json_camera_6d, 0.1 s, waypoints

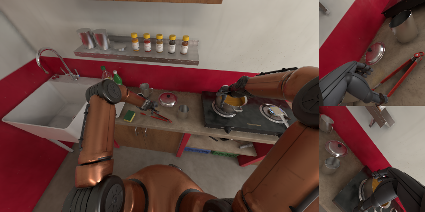R 346 -39 663, 0 63 78, 14 -77 62, 81, tips 13 -10 103, 18 89 104, 3 90 105, -11 90 102. L -39 32 915, 0 63 77, -37 72 -59, 66, tips 12 0 104, 18 -79 105, 3 -79 105, -10 -80 102. Camera 1616, 0 -63 -78
{"right": {"position": [0.346, -0.039, 0.663], "rotation": [-0.990, -0.109, 0.089, 0.141, -0.768, 0.624], "gripper": 0.081, "thumb": [0.013, -0.010, 0.103], "index": [0.018, 0.089, 0.104], "middle": [0.003, 0.090, 0.105], "ring": [-0.011, 0.090, 0.102]}, "left": {"position": [-0.039, 0.032, 0.915], "rotation": [0.930, 0.286, -0.232, -0.368, 0.719, -0.589], "gripper": 0.066, "thumb": [0.012, 0.000, 0.104], "index": [0.018, -0.079, 0.105], "middle": [0.003, -0.079, 0.105], "ring": [-0.010, -0.080, 0.102]}}

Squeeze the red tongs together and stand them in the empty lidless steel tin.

{"right": {"position": [0.346, -0.039, 0.663], "rotation": [-0.990, -0.110, 0.089, 0.141, -0.768, 0.624], "gripper": 0.081, "thumb": [0.013, -0.010, 0.103], "index": [0.018, 0.089, 0.104], "middle": [0.003, 0.090, 0.105], "ring": [-0.011, 0.090, 0.102]}, "left": {"position": [-0.036, 0.040, 0.936], "rotation": [0.917, 0.310, -0.252, -0.399, 0.712, -0.578], "gripper": 0.066, "thumb": [0.012, 0.000, 0.104], "index": [0.018, -0.079, 0.105], "middle": [0.003, -0.079, 0.105], "ring": [-0.011, -0.080, 0.102]}}
